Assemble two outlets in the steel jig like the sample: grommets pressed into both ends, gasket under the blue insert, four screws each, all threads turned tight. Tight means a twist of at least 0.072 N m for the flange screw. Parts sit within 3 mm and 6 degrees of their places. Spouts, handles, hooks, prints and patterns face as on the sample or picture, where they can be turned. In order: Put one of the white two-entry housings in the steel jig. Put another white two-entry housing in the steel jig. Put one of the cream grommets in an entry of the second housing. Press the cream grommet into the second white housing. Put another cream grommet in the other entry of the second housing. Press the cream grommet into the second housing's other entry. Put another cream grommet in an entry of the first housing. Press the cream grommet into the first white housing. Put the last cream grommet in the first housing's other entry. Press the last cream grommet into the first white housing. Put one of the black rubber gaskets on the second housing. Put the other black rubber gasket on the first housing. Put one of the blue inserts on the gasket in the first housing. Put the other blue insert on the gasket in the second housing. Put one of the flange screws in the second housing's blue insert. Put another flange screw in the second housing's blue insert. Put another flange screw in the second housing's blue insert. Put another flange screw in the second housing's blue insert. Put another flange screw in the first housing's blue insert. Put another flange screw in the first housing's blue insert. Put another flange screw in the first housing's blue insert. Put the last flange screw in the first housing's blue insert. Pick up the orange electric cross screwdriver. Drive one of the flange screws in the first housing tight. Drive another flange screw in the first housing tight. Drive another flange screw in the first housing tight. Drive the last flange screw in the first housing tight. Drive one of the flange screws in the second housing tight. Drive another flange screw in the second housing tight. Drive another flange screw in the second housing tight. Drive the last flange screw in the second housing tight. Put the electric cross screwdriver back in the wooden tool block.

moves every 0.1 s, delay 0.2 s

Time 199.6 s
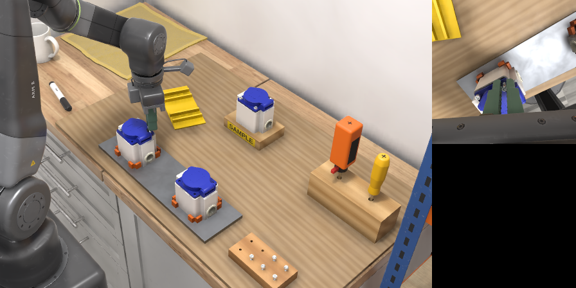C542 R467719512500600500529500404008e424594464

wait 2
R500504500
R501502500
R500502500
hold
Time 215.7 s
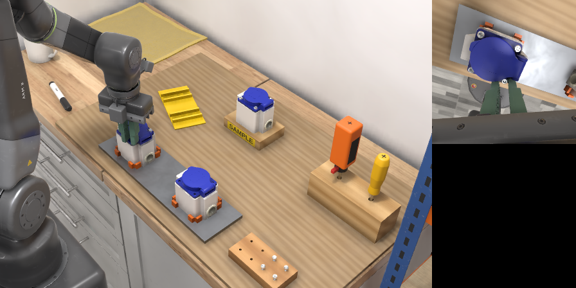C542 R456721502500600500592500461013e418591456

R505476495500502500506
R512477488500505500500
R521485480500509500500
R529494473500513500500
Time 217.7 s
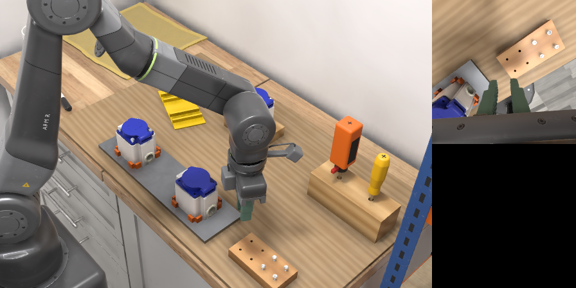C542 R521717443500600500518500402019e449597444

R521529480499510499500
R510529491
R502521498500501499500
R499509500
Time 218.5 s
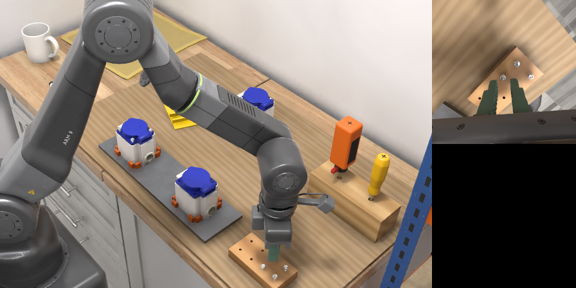C542 R533731432500600500501500400019e468606441

hold
R498498501
hold
R498499501
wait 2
R499506500
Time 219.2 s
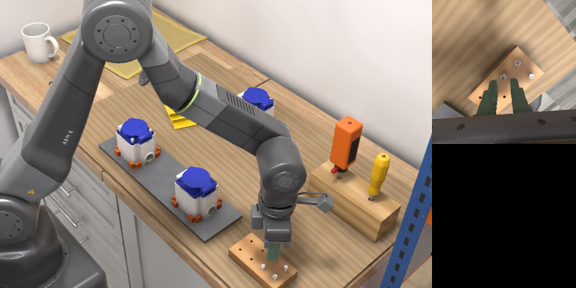C542 R532731432500600500501500400019e468606441

R498512500
R498510500
hold
hold
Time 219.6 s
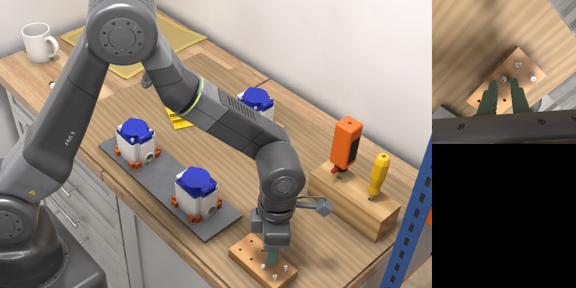C542 R532734432500600500501500400019e469607441

R499499500500500500488
hold
hold
R499499501
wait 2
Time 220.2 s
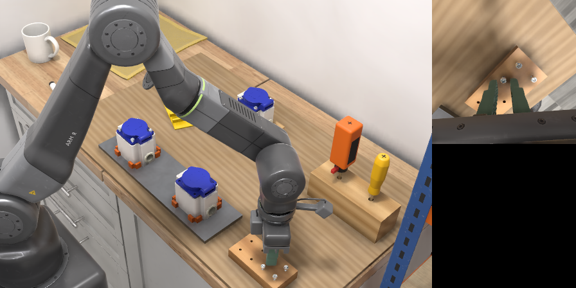C542 R532735432500600500501500400011e470608441

hold
R499499500500500500497
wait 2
R498488500
R497475501
R492463506
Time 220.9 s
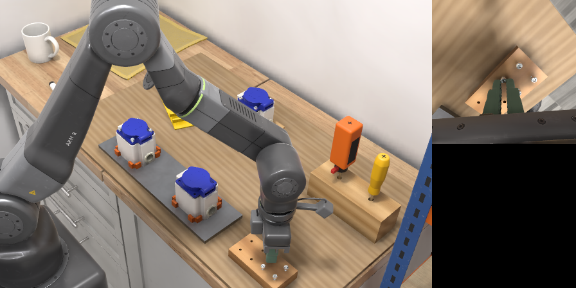C542 R532735432500600500501500400008e470608441

R484460512
R474467521
R465478528
R461486532
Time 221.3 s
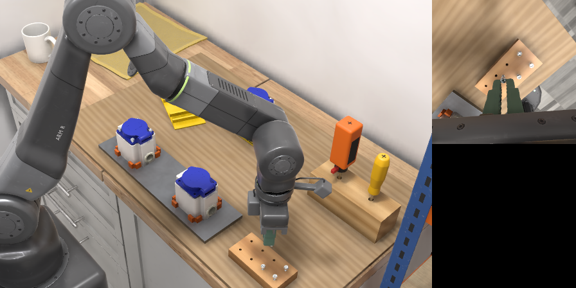C542 R529721435500600500501500400008e460601441

R460489532
R460490532
R459490533
R459490533
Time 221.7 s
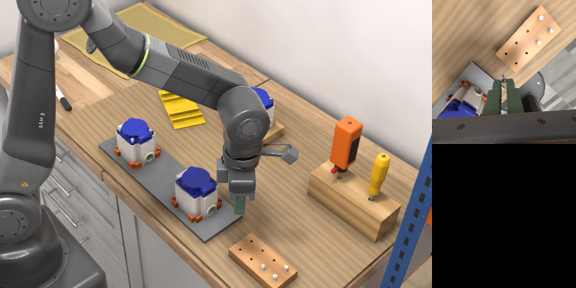C542 R514714447500600500501500400008e444595444

R460490532
R462491531
R465493529
R471501524
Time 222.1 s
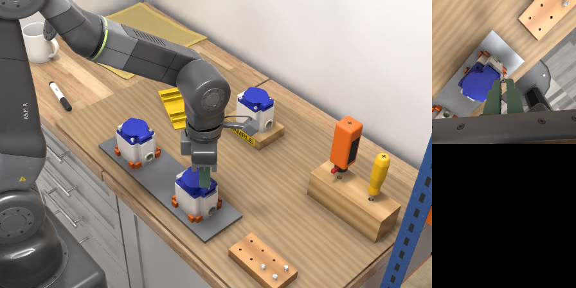C542 R497710461500600500501500400008e429591444

R478510518
R487518510
R495520504
R499513501
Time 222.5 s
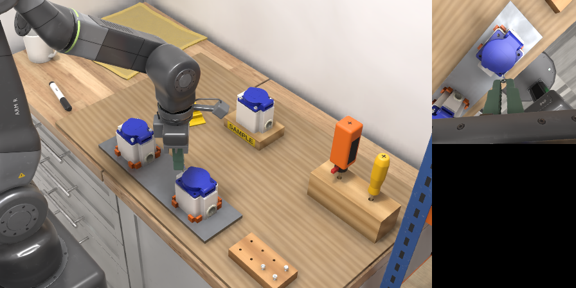C542 R484710472500600500501500400008e422590444

hold
R499500500
hold
hold
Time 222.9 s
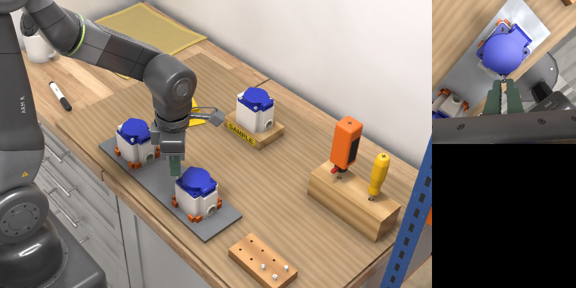C542 R483716473500600500501500400008e425591447

hold
R500500499
R501501499
hold
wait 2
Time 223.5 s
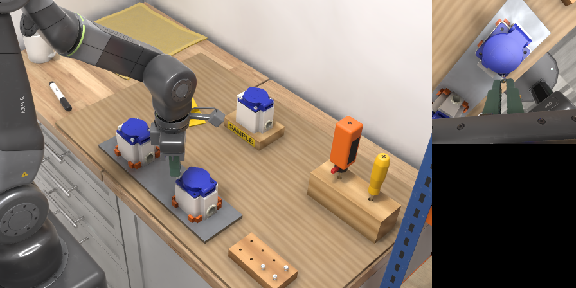C542 R483716473500600500501500400008e425591447

R499502500
R499505499
R499506499
R499505500
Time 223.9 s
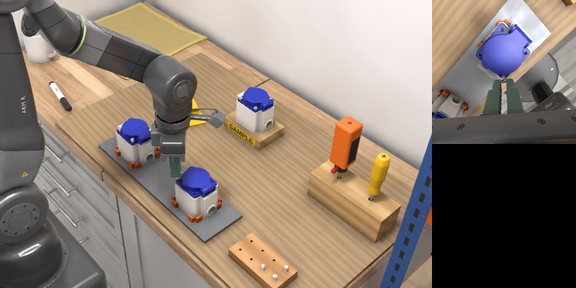C542 R483717473500600500501500400008e425591447

R499503500
hold
hold
hold
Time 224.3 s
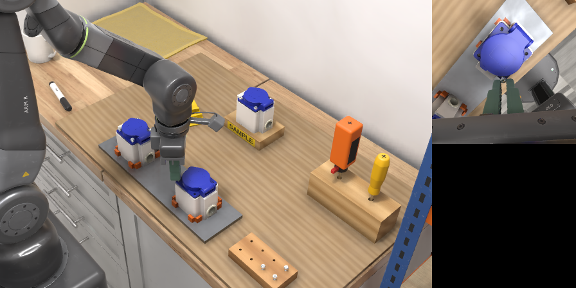C542 R483719472500600500501500400008e427591448

R500504500
R500507500
hold
R499501500
R499500500
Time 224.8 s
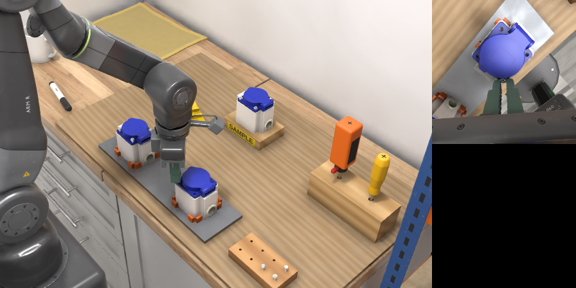C542 R483721473500600500501500400008e428591449

hold
R500500500500500500506
hold
hold
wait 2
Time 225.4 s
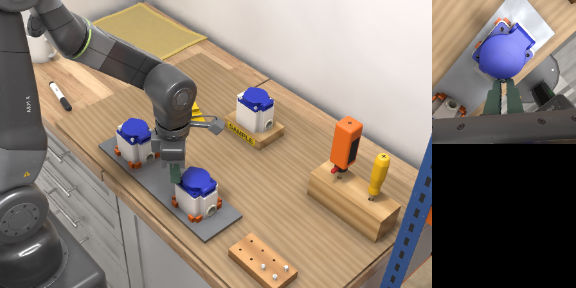C542 R483721473500600500501500400008e428592449

hold
R499498499
R500489499
R501479498500499500506
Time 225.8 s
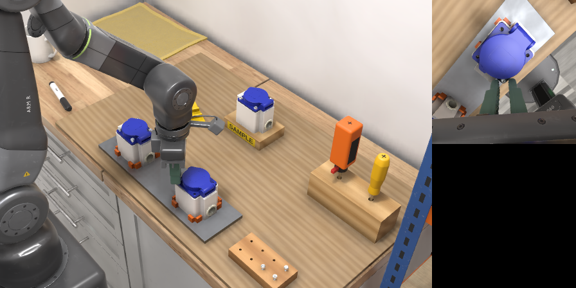C542 R483721473500600500501500400014e428592449

R507477492500493500500
R515482485500487500500
R524493477500480500500
R529503471500475500500
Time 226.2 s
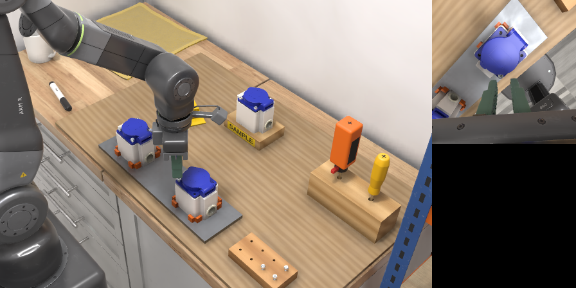C542 R485713470500600500508500400020e424590445

R532508468500473500500
R533508467499471499500
R534508467499471499500
R533509467499471500500
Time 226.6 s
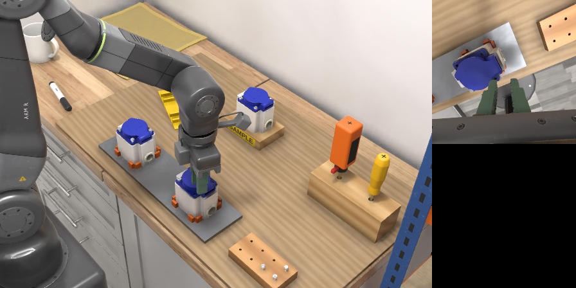C542 R498714458499600501543501410020e431591445

R533509466500471500500
R533508466500470499500
R533508467499470499500
R532509468499471499500
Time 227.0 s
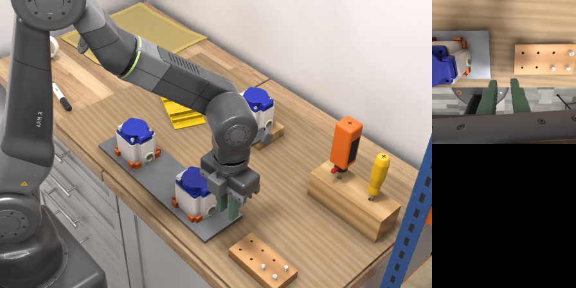C542 R512718444499600501576501436020e444595444

R529514472500475500500
R523519477500480500500
R514523486499487499500
R505523494499494499500
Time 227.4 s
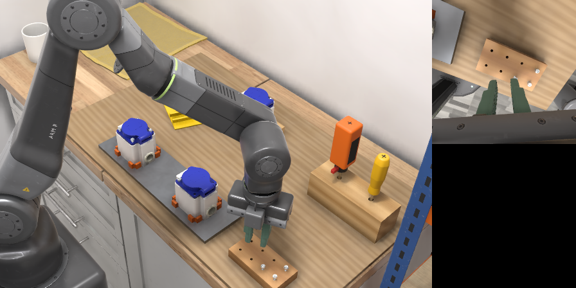C542 R524722432499600500594501466020e457600440

R500514499
R499504500
hold
hold
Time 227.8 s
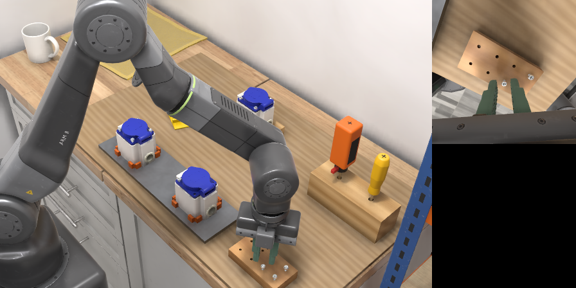C542 R529731428500600500598500478020e466605439

hold
hold
R498499501
hold
R498499501
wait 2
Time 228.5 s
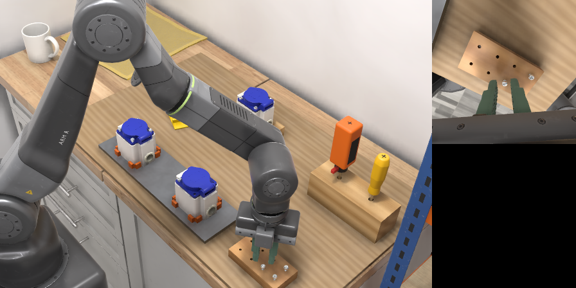C542 R528731428500600500598500478020e466605439

hold
R499506500
R499512500
R499510500
R499504500
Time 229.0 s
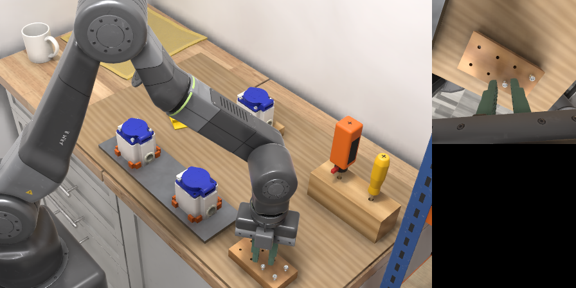C542 R528732428500600500598500478020e466605439

hold
hold
R499499500500500500487
hold
hold
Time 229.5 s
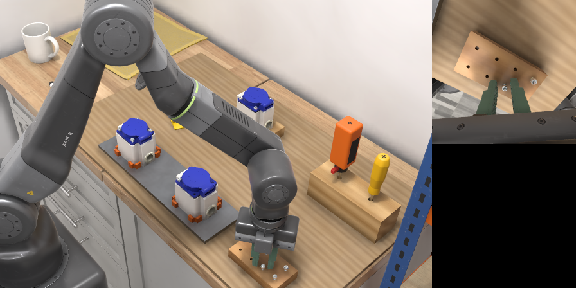C542 R528735428500600500598500478020e468606439

hold
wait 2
R499499500500500499497
R499499500500500499504
hold
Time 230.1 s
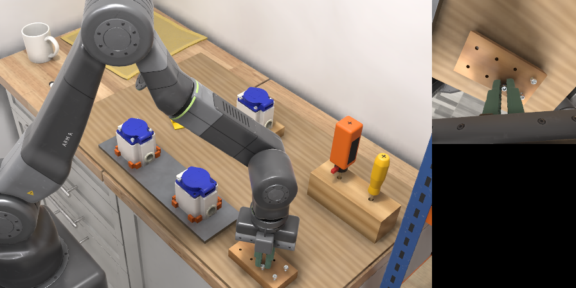C542 R528735428500600500598500478008e468606439

hold
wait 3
R498487501
R498475502
R494463508
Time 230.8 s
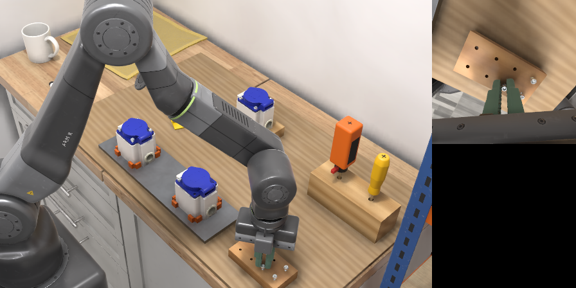C542 R528734428500600500598500478008e468606439

R489460516
R481466528
R475478537
R472486542
